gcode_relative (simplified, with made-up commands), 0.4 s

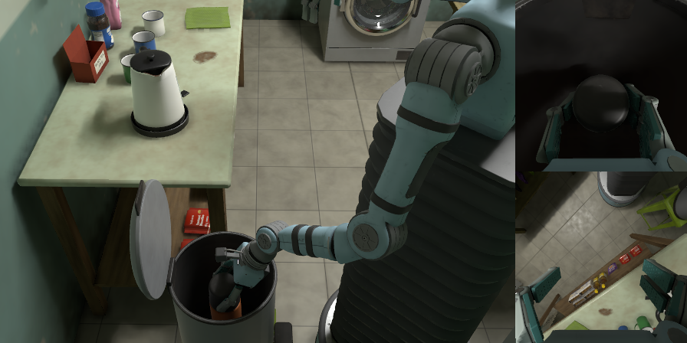R 553 -211 1126, 0 0 -100, 0 100 0, 120. L 303 470 757, 36 36 -86, 70 -71 0, 73. Camera -180 892 1779, 47 -53 -70, -74 -67 0

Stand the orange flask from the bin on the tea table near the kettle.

T1 G91 G1 X0.0 Y-0.1 Z0.0
T2 G91 G1 X4.6 Y-1.6 Z86.3 A-0.4 B0.6 C-2.0 S56.3
